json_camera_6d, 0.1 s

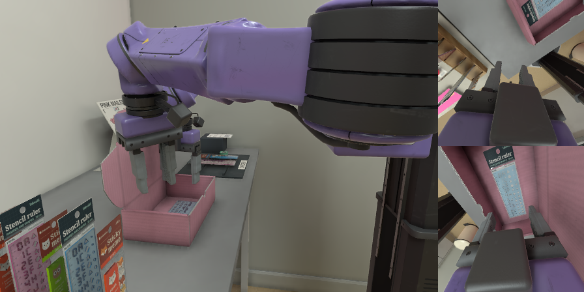R -99 79 773, 0 97 23, -95 -7 31, 73. L -109 59 518, 4 93 36, 83 -23 50, 40. Base. Camera 358, -1 -97 -23
{"right": {"position": [-0.099, 0.079, 0.773], "rotation": [-0.317, 0.216, -0.924, -0.949, -0.071, 0.309], "gripper": 0.073}, "left": {"position": [-0.109, 0.059, 0.518], "rotation": [-0.551, -0.284, 0.785, 0.834, -0.232, 0.501], "gripper": 0.040}, "base": [0.000, 0.000, 0.000]}

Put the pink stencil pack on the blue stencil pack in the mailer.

{"right": {"position": [-0.072, 0.058, 0.830], "rotation": [-0.551, 0.199, -0.810, -0.834, -0.122, 0.538], "gripper": 0.073}, "left": {"position": [-0.109, 0.059, 0.519], "rotation": [-0.550, -0.283, 0.786, 0.834, -0.230, 0.502], "gripper": 0.040}, "base": [0.000, 0.000, 0.000]}
